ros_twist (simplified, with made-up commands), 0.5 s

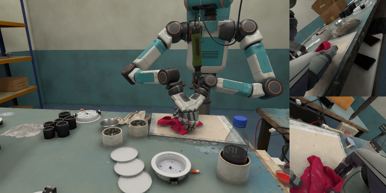R 466 -136 805, 0 0 -100, 70 71 0, 34, tips 15 23 122, 21 72 123, 4 73 123, -13 73 120, -28 75 108. L 303 -125 762, 9 -17 -98, -75 64 -17, 27, tips 56 -104 74, 26 -140 92, 4 -151 96, -17 -142 92, -40 -120 81. Camera 1183 -225 1148, -95 -12 -30, -13 99 -1

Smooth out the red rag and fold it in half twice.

right_twist: {linear: {x: -0.001, y: -0.001, z: -0.010}, angular: {x: 0.00, y: 0.00, z: 0.00}}
right_gripper: {position: 0.035}
right_thumb: {thumb_x: 0.000, thumb_y: 0.000, thumb_z: 0.000}
right_index: {index_x: 0.000, index_y: 0.000, index_z: 0.000}
right_middle: {middle_x: 0.000, middle_y: 0.000, middle_z: 0.000}
right_ring: {ring_x: 0.000, ring_y: 0.000, ring_z: 0.000}
right_little: {little_x: 0.000, little_y: 0.000, little_z: 0.000}
left_twist: {linear: {x: 0.001, y: -0.001, z: -0.019}, angular: {x: -0.01, y: 0.00, z: 0.02}}
left_gripper: {position: 0.026}
left_thumb: {thumb_x: 0.000, thumb_y: 0.000, thumb_z: 0.000}
left_index: {index_x: 0.000, index_y: 0.000, index_z: 0.000}
left_middle: {middle_x: 0.000, middle_y: 0.000, middle_z: 0.000}
left_ring: {ring_x: 0.000, ring_y: 0.000, ring_z: 0.000}
left_little: {little_x: 0.000, little_y: 0.000, little_z: 0.000}
